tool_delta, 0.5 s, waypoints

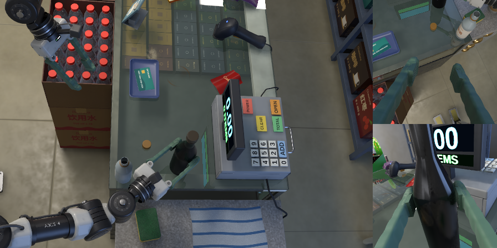R 186 1230 451, 71 9 70, 70 -1 -72, 60. L -117 1094 606, 49 83 -26, -47 0 -88, 54. Camera 2309, 14 91 40, 99 -15 0

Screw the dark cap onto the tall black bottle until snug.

R500500500500500500532 L500501499500500500500
